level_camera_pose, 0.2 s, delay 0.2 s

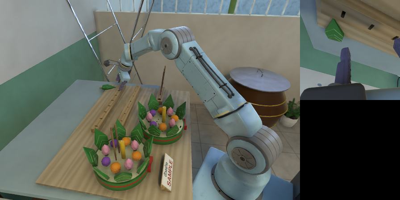R -180 453 870, -45 88 14, 34 32 -88, 62. Base. Camera 547, 0 56 83, 100 -1 0
R455613468455588514534532412062 B500500500

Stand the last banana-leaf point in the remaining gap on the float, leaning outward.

R449618478444581518496519402062
